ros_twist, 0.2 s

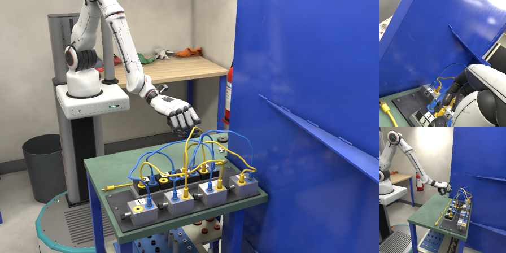R 638 279 148, 37 23 -90, 82 38 43, 12, tips 24 43 154, 24 91 157, 9 62 106, -14 57 94, -30 55 85. Base. Camera 1834 -302 787, -82 40 -41, 43 90 2

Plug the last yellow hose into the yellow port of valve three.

twist: {linear: {x: 0.038, y: 0.157, z: -0.068}, angular: {x: 0.52, y: 0.34, z: -0.39}}
gripper: {position: 0.012}
thumb: {thumb_x: 0.000, thumb_y: 0.000, thumb_z: 0.000}
index: {index_x: 0.000, index_y: 0.000, index_z: 0.000}
middle: {middle_x: 0.000, middle_y: 0.000, middle_z: 0.000}
ring: {ring_x: 0.000, ring_y: 0.000, ring_z: 0.000}
little: {little_x: 0.000, little_y: 0.000, little_z: 0.000}
cmd_vel: {linear: {x: 0.000, y: 0.000}, angular: {z: 0.00}}
